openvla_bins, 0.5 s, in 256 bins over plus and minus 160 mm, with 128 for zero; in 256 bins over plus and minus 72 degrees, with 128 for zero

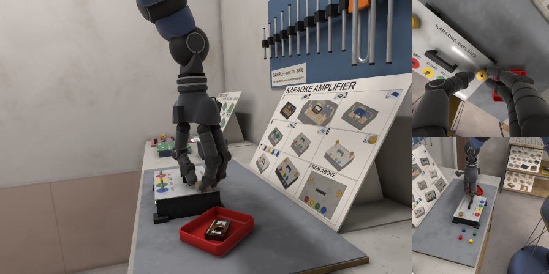R -13 85 532, 7 98 16, 73 6 -68, 23, tips 0 -23 177, 15 22 179, -15 22 178. Base. Camera 252, -7 -98 -16

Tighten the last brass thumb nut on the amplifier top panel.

127 129 126 122 45 115 0 128 132 128 128 122 128 128 123 128 128 128 128
